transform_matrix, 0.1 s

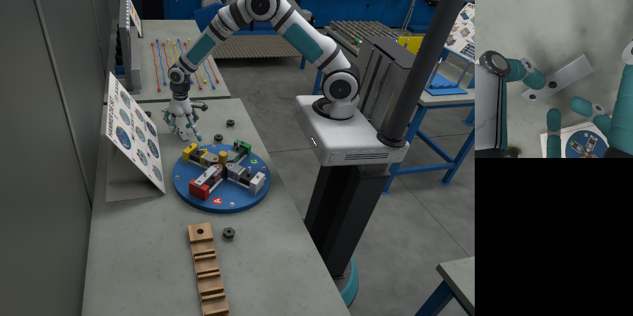R 580 -241 31, 0 0 -100, 95 31 0, 40, tips 0 -28 133, 113 -37 129, 17 23 133, -16 22 132, -113 -37 129. Base. Camera 602 956 835, -17 -76 -62, -98 16 8
matrix: -0.308 0.951 -0.003 0.580 0.951 0.308 -0.002 -0.241 -0.001 -0.003 -1.000 0.031; gripper: 0.040; thumb: 0.000 -0.028 0.133; index: 0.113 -0.037 0.129; middle: 0.017 0.023 0.133; ring: -0.016 0.022 0.132; little: -0.113 -0.037 0.129
base: 0.000 0.000 0.000

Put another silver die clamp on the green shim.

matrix: -0.300 0.954 -0.005 0.581 0.954 0.300 0.006 -0.241 0.007 -0.003 -1.000 0.016; index: 0.113 -0.037 0.128
